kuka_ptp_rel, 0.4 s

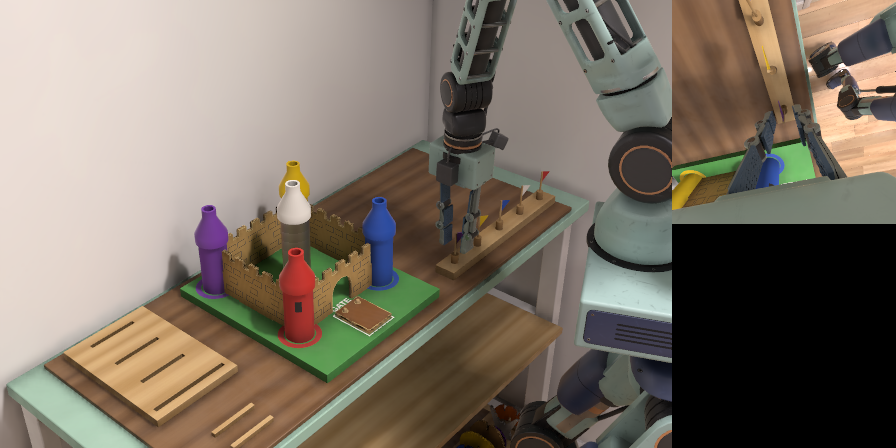R joints 12 28 -19 134 27 21 -121, 326 -171 80, 0 0 -100, -92 40 0, 32. Torso joints 360. Base. Camera 96 1203 986, 26 -80 -54, -95 -30 -2

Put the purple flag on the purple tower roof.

PTP_REL {A1 3.56, A2 4.14, A3 4.10, A4 -0.58, A5 2.37, A6 -3.83, A7 -2.24}
GRIP(9.1)
